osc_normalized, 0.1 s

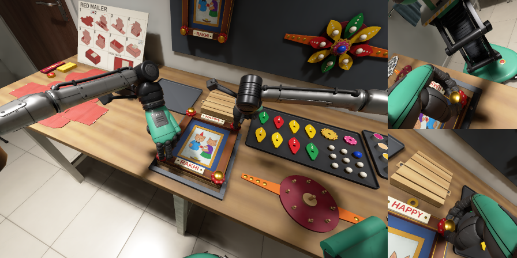R 485 -331 60, 1 1 -100, 65 -76 0, 17, tips 14 29 124, 24 62 125, 6 61 125, -10 43 55, -22 42 51. L 440 -52 60, 0 -1 -100, 98 18 0, 18, tips 15 -26 124, 23 -60 125, 7 -60 125, -10 -43 56, -22 -42 51. Base. Head -19 39. Camera 146 -29 472, 63 -26 -73, -33 -94 5

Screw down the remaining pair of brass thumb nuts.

[-0.004, 0.004, 0.000, 0.003, 0.000, -0.265, 0.95, 0.000, 0.000, 0.000, 0.000, 0.000, 0.000, 0.000, 0.000, 0.000, 0.000, 0.000, 0.000, 0.000, 0.000, 0.000, 0.001, 0.005, 0.002, -0.002, 0.000, -0.269, 0.93, 0.003, -0.020, -0.009, 0.000, 0.000, 0.000, -0.002, 0.008, -0.004, 0.000, 0.000, 0.000, 0.000, 0.000, 0.000, 0.000, 0.000, 0.000, 0.000, 0.000]
